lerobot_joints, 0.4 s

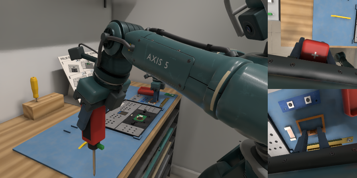R joints 69 97 -81 111 -92 77 -145, 324 -484 22, 0 0 -100, -36 -93 0, 26. L joints 118 54 -100 103 100 -74 19, 514 215 242, 38 -22 -90, -51 -86 0, 42. Torso joints 313. Base. Camera 392 595 458, 6 -94 -33, -100 -8 5
{"right_j1.pos": 68.6, "right_j2.pos": 96.6, "right_j3.pos": -81.5, "right_j4.pos": 110.8, "right_j5.pos": -92.1, "right_j6.pos": 77.3, "right_j7.pos": -144.6, "right_grip.pos": 23, "left_j1.pos": 118.1, "left_j2.pos": 54.4, "left_j3.pos": -100.5, "left_j4.pos": 103.0, "left_j5.pos": 100.5, "left_j6.pos": -73.9, "left_j7.pos": 18.6, "left_grip.pos": 38, "t1.pos": 313.4, "forward.pos": 0.0, "left.pos": 0.0, "turn_left.pos": 0.0}

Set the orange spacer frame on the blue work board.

{"right_j1.pos": 70.6, "right_j2.pos": 95.9, "right_j3.pos": -77.4, "right_j4.pos": 112.2, "right_j5.pos": -90.5, "right_j6.pos": 83.3, "right_j7.pos": -140.6, "right_grip.pos": 17, "left_j1.pos": 118.2, "left_j2.pos": 54.4, "left_j3.pos": -100.4, "left_j4.pos": 102.9, "left_j5.pos": 100.5, "left_j6.pos": -74.0, "left_j7.pos": 18.6, "left_grip.pos": 29, "t1.pos": 313.4, "forward.pos": 0.0, "left.pos": -0.1, "turn_left.pos": 0.0}
